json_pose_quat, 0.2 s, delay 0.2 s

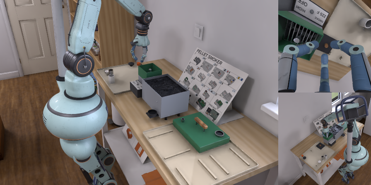R 377 111 220, -7 5 -100, 1 100 5, 31, tips 0 -23 146, 21 12 146, -20 12 146. Base. Camera -204 -1157 786, 36 79 -50, 91 -41 -1
{"arm": {"position": [0.377, 0.111, 0.220], "rotation": [0.033, -0.005, -0.999, -0.024], "gripper": 0.031, "thumb": [0.000, -0.023, 0.146], "index": [0.021, 0.012, 0.146], "middle": [-0.020, 0.012, 0.146]}, "base": [0.000, 0.000, 0.000]}

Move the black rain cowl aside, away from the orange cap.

{"arm": {"position": [0.378, 0.111, 0.220], "index": [0.020, 0.011, 0.146], "middle": [-0.021, 0.012, 0.146]}, "base": [-0.018, 0.040, 0.000]}
